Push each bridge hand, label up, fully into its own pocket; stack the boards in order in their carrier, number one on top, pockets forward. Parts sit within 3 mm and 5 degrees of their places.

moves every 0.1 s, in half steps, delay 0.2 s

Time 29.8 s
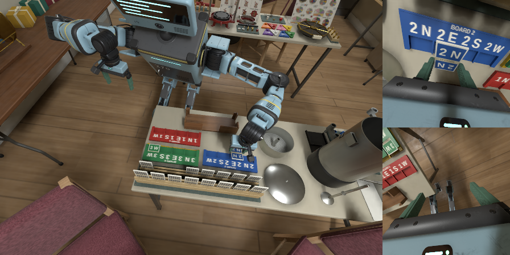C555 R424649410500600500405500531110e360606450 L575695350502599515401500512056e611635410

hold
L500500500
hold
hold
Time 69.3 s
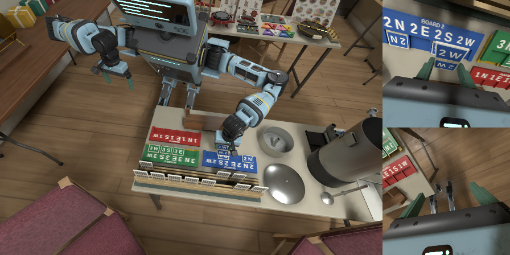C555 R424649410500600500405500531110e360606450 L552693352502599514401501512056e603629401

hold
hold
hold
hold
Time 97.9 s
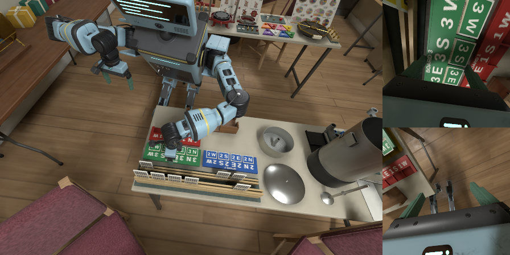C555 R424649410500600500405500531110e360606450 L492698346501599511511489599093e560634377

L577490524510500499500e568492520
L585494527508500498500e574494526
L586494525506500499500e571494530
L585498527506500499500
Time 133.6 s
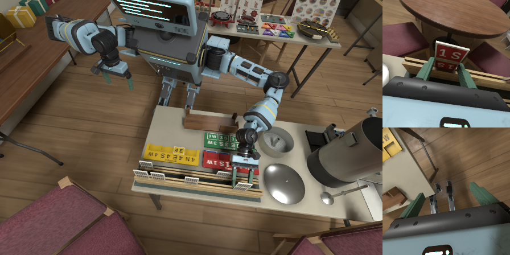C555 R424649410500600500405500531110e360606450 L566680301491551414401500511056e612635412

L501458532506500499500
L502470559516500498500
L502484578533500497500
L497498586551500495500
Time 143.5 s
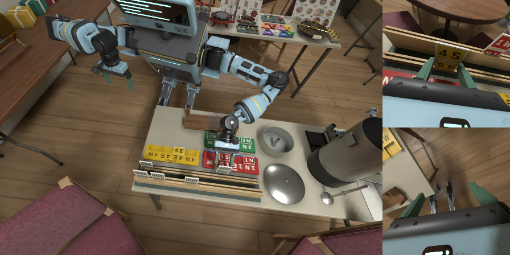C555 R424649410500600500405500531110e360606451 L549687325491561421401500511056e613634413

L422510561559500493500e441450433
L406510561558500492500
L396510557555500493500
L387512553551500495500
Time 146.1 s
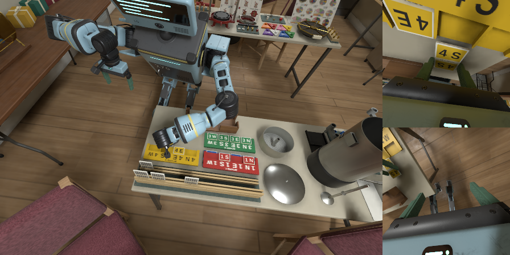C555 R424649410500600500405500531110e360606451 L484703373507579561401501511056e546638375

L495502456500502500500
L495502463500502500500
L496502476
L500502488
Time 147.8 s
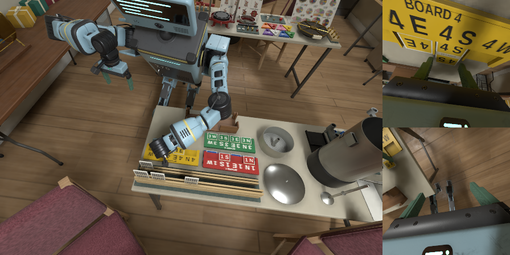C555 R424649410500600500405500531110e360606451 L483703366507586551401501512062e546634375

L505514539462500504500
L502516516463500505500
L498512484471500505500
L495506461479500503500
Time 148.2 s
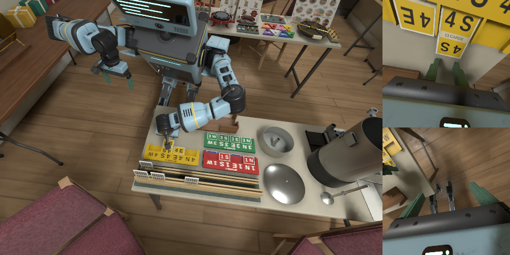C555 R424649410500600500405500531110e360606451 L484705375504597523401501511034e555626376

L494502453484500502500
L495500456487502501500
L496500466e491494499
L498502482497500501500
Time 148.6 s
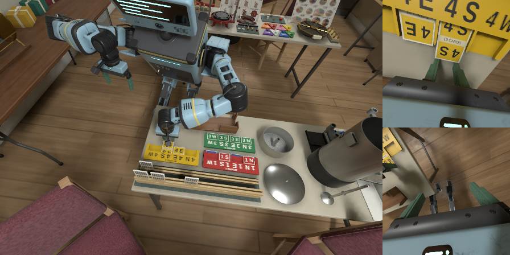C555 R424649410500600500405500531110e360606451 L483706367501600507401500511034e554625376

L499500490
L500500493
hold
hold
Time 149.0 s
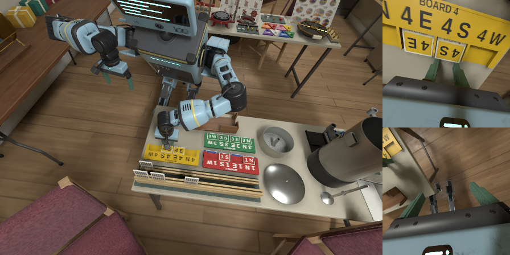C555 R424649410500600500405500531110e360606451 L483706363501600505401500512034e554625376

hold
L500480500494500501500
L499458494486500500500
L499442480472500503500
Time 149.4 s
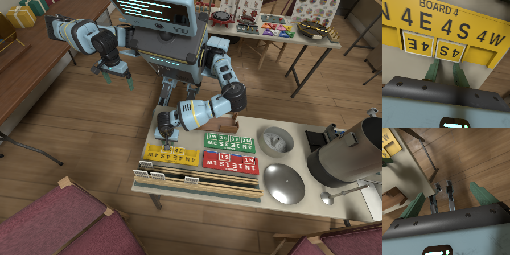C555 R424649410500600500405500531110e360606451 L483705363501600503401500512034e554624377

L497434465461500505528
L494432446451500506500e506444516
L491436432443500506500
L491442425442500505500
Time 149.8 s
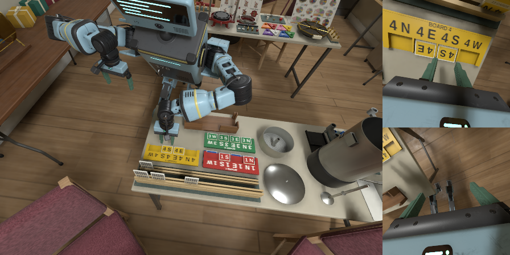C555 R424649410500600500405500531110e360606451 L482691355497597475401500512056e557613379

L493450419441500507500
L492462414441500507500e495508497
L490474412443500506500e493530488
L492490421451500506500
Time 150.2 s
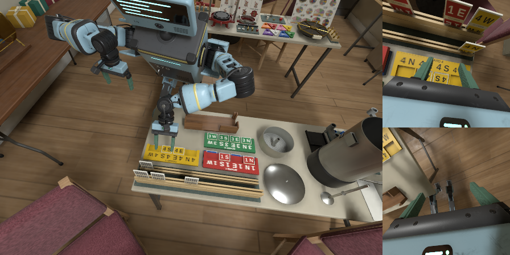C555 R424649410500600500405500531110e360606451 L480680337493576435401501512062e556610380

L493502434461498505500
L496512452475498503500
L498514470483500501500
L500510486
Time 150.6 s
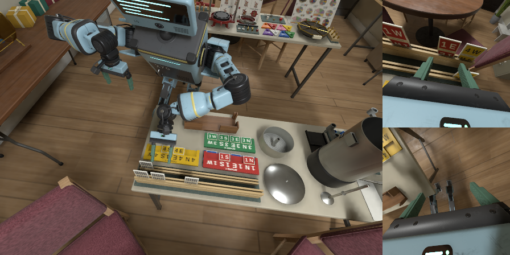C555 R424649410500600500405500531110e360606451 L478679323491554416401500511062e553617378

hold
hold
hold
hold
hold
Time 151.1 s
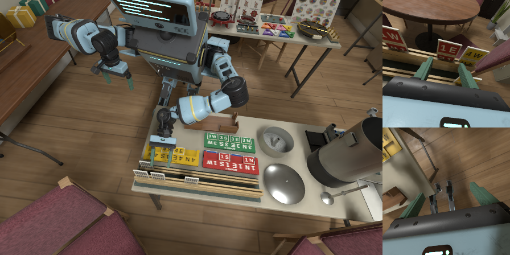C555 R424649410500600500405500531110e360606451 L478680321491551414401501511062e553619377

hold
L499514483
L497526465e484518495
L495528461e486514496
L496522466e486514496
L498514477
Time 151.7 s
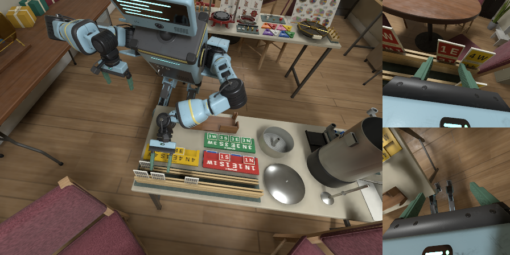C555 R424649410500600500405500531110e360606451 L478685315491551414401501511062e550622377

L500510486
hold
hold
L498500499
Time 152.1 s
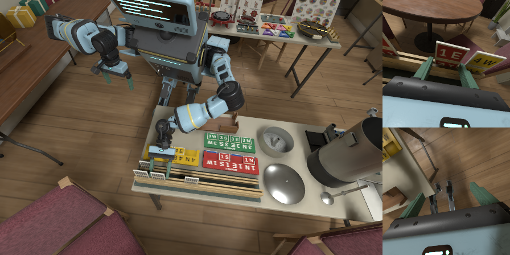C555 R424649410500600500405500531110e360606451 L478687311491551414401501511062e549624376

L498500499500500500486
hold
hold
hold
hold
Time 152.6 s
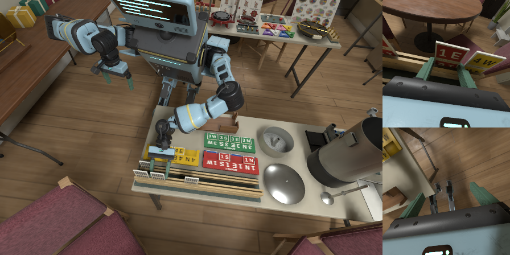C555 R424649410500600500405500531110e360606451 L477687311491551414401500511056e549624376

L500492500
L500480500
L500464500
L502454501e510472507
L500450500e507470507
L501452503e509470508
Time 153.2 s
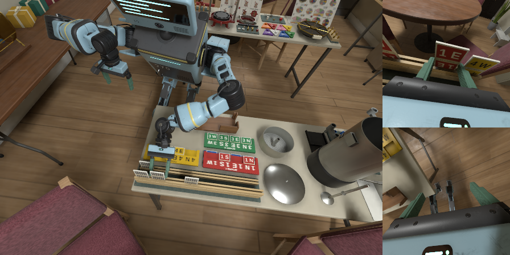C555 R424649410500600500405500531110e360606451 L477682311491551414401500511056e551620377

L510458525503500499500e520470510
L527470551510500499500e538466515
L551482561525500497500e559472519
L573494564539500495500e586492522
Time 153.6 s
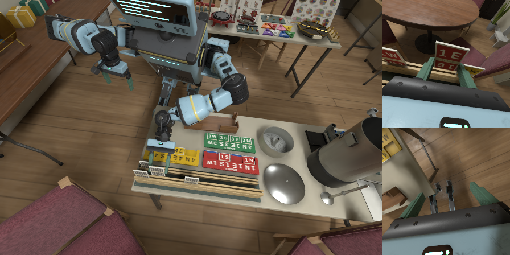C555 R424650410500600500405500531110e360606451 L479672315491552415401501511056e555613379

L593504558547500494500
L603512550547500494500
L607516545544500495500e593520537
L610518540544500495500e588532538
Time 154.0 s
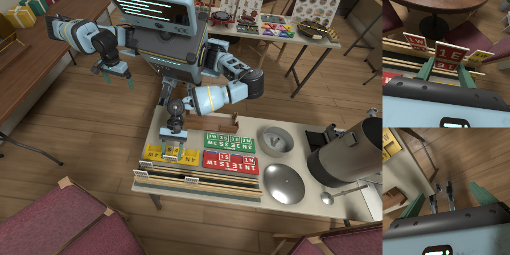C555 R424649410500600500405500531110e360606451 L496671328493574434401501512056e576612386

L614522533542500494500e581532541
L616522530539498495500e572524544
L616524530538498496500e564524544
L616524527537500495500e555524543
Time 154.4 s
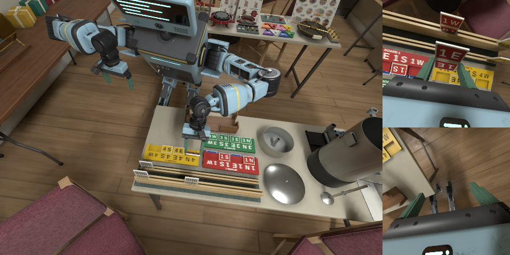C555 R424649410500600500405500531110e360606451 L520675337496591460401501512056e594618395

L616528523537500495500e546522539
L616532520537500495500e539532532
L616532520535500494500e530536524
L611538520535498494500e521530519
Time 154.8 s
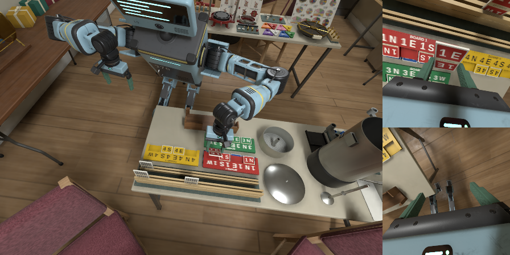C555 R424649410500600500405500531110e360606451 L546680342498599486401500512056e604624403

L595540519531498496500e515520514
L577540517527500496500e505514503
L552538512522500495500e498508496
L528534509516500498500
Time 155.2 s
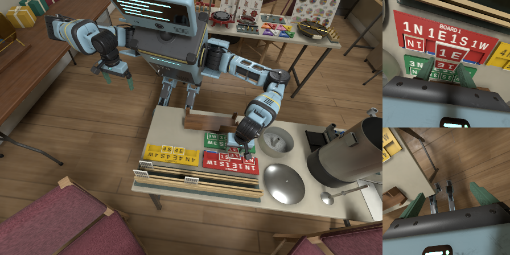C555 R424649410500600500405500531110e360606451 L568688347501599511401500511056e608629407

L511518505508500498500
L503506502
hold
hold
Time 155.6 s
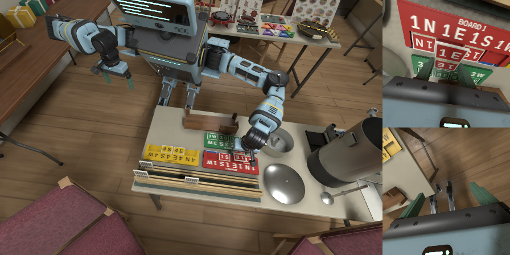C555 R424649410500600500405500531110e360606451 L574694348503598521401500511056e607630405

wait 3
L503506535520500499500
L508516569541500496500
L508524569549500494500
L506524554549500494500
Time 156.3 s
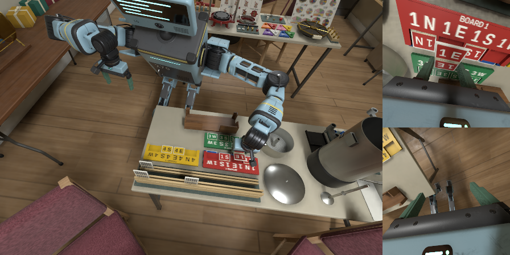C555 R424649410500600500405500531110e360606451 L574695354504595531401500511056e607631405

L502518518541500496500
L498510484529500495500e446506448
L495506463517500496500e441502447
L494506453508500498500
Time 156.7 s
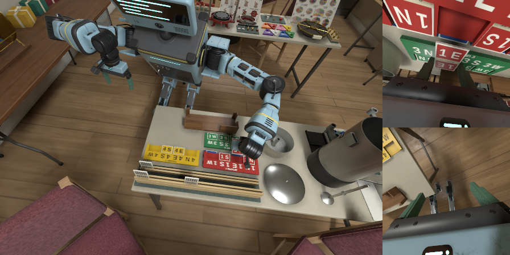C555 R424649410500600500405500531110e360606451 L575699361507580560401500511056e598633395

L496504455
L496502462
L496502476
L498502489
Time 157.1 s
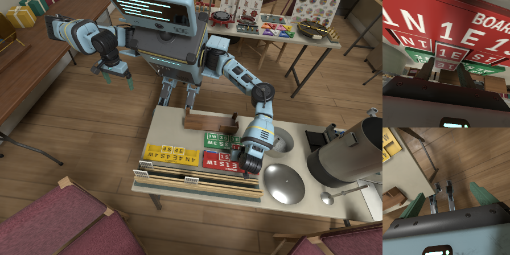C555 R424649410500600500405500531110e360606451 L574700352508576565401501511056e587635387

hold
L503502499500500500510
L503502499500500500506
hold
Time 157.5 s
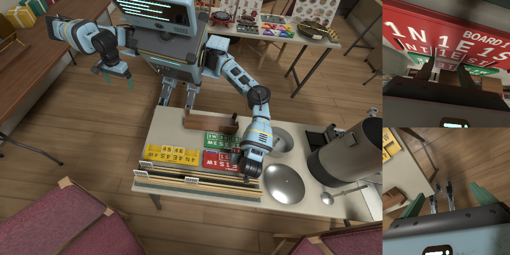C555 R424649410500600500405500531110e360606451 L574700350508576565401501511056e585636386

hold
L501498503497500501500
L502496516484500502500
L503494528470500502500
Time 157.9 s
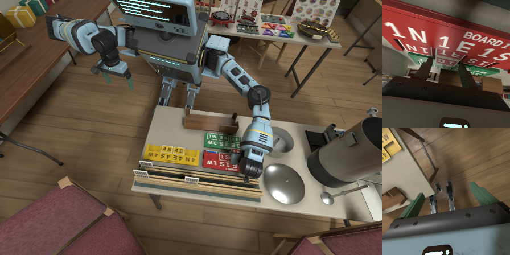C555 R424649410500600500405500531110e360606451 L574700350508576565401501511062e586635387

L504496538463500505472
L504502545461500505500
L506508554461500505500
L503512543463500505500
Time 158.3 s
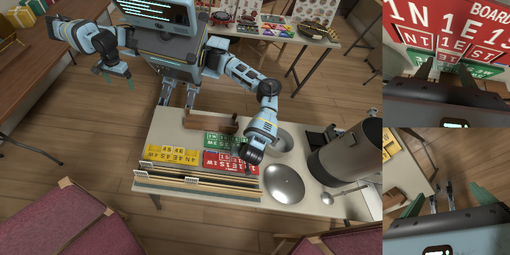C555 R424649410500600500405500531110e360606451 L575700356506589546401501512052e605632402

L500516519463500505500
L498514489471500505500
L495508463479500503500
L494504451483500501500
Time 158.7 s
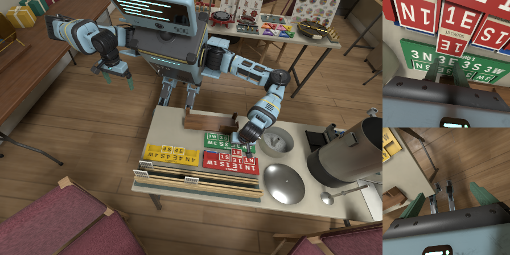C555 R424649410500600500405500531110e360606451 L576703363503598519401501511034e615636417

L494502453484500502500e492492483
L496500466e493490486
L497498479e492494487
L499500487e495496492
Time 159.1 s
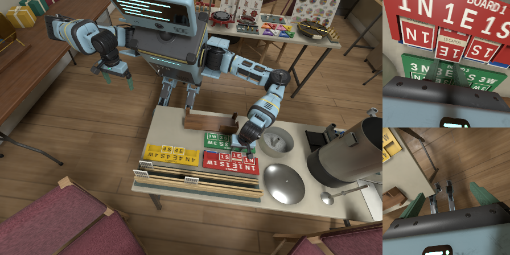C555 R424649410500600500405500531110e360606451 L574703353501600506401501511034e614634414

L500500493
L499500497
hold
hold
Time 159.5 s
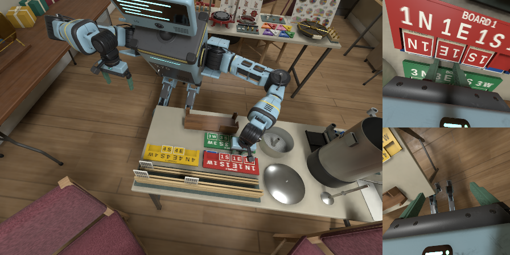C555 R424649410500600500405500531110e360606451 L574703351501600506401501511034e613634413

L493482500493500500500
L482464498487500501500
L460450491476500504500
L438444481466500504528
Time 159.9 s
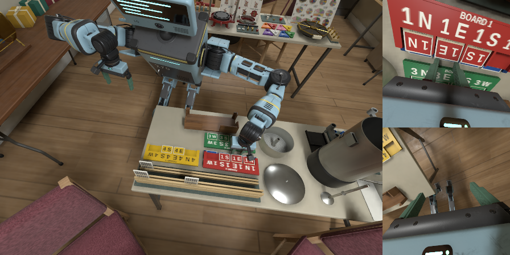C555 R424649410500600500405500531110e360606451 L572699351501600501401501511034e614633414

L419444471459500504500
L405448460453500506500
L399454454453500506500
L397460452453500506500e466478457
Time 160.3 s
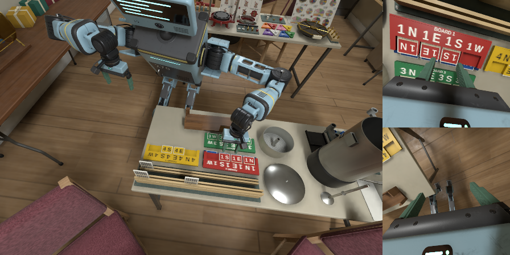C555 R424649410500600500405500531110e360606451 L555687344498596471401501511062e613632413

L398466448453500506500e461478451
L400470445451502506500e451480447
L404480442452502504500
L409486438453500506500
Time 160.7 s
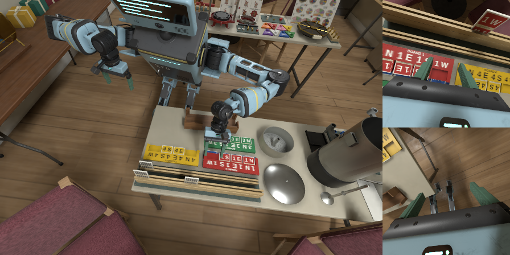C555 R424650410500600500405500531110e360606451 L532680333494579439401501511062e604627402

L425498439458500506500
L446508448466500504500
L470512462476500504500
L489514474484500502500
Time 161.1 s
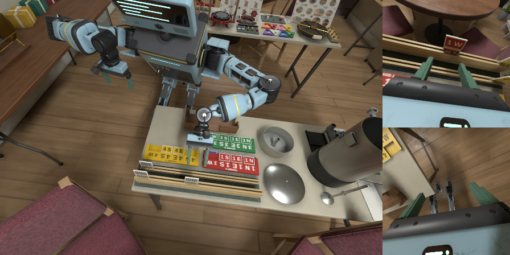C555 R424649410500600500405500531110e360606451 L515679321491557418401500511062e591629391

L498510484
L502504494497500501500
hold
hold
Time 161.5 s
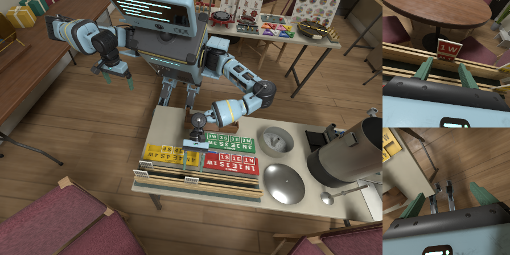C555 R424649410500600500405500531110e360606451 L514681317490551415401500511062e589631389

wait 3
L499514483
L496526466498500499500e480504487
L496528462
L496522466
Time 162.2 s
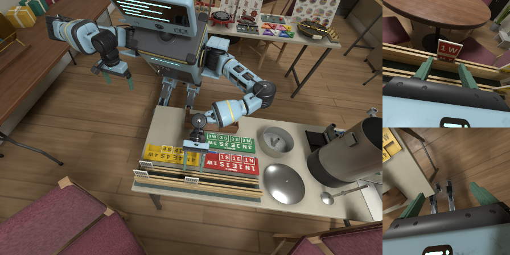C555 R424649410500600500405500531110e360606451 L514683314490551414401500511062e587632388

L498516477
L500506486
L500504493
L499502497
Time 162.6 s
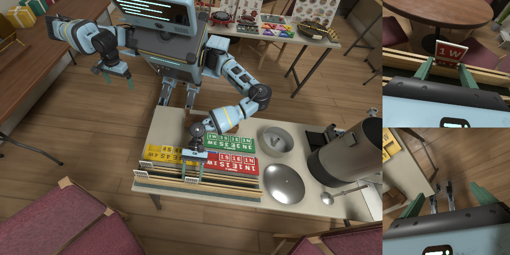C555 R424650410500600500405500531110e360606451 L513687308491550414401501511062e584634386

hold
L500500500500498500486
hold
hold
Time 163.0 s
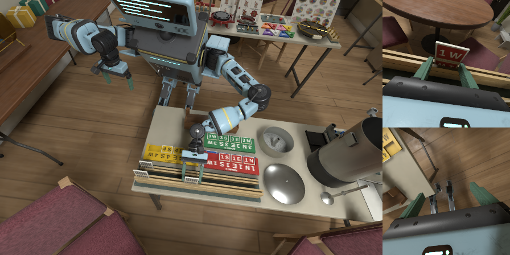C555 R424649410500600500405500531110e360606451 L513687307491550414401501511060e584634386

hold
L500498500
L500492500
L500480500
L500466500
